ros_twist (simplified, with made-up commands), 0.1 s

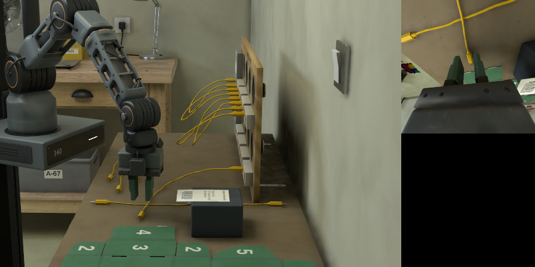R 544 -219 53, 1 0 -100, 95 31 0, 23. Base. Camera 1282 -1488 568, -41 88 -25, 91 42 1

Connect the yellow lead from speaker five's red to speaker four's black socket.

twist: {linear: {x: -0.003, y: 0.008, z: -0.101}, angular: {x: -0.01, y: -0.01, z: 0.04}}
gripper: {position: 0.023}
cmd_vel: {linear: {x: 0.000, y: 0.000}, angular: {z: 0.00}}
